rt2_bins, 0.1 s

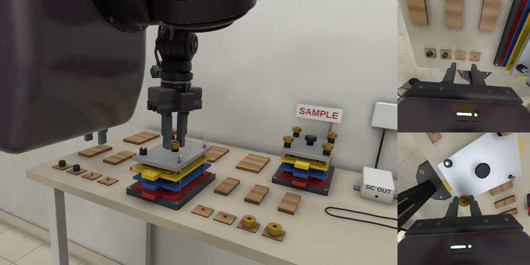R 361 -31 141, 0 0 -100, 92 -38 0, 25. L 357 198 108, 0 -1 -100, 0 -100 1, 36. Base. Camera -201 -371 354, 86 43 -28, 46 -89 6

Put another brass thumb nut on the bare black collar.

0 128 142 128 128 128 128 255 127 143 120 128 128 128 172 128 128 128
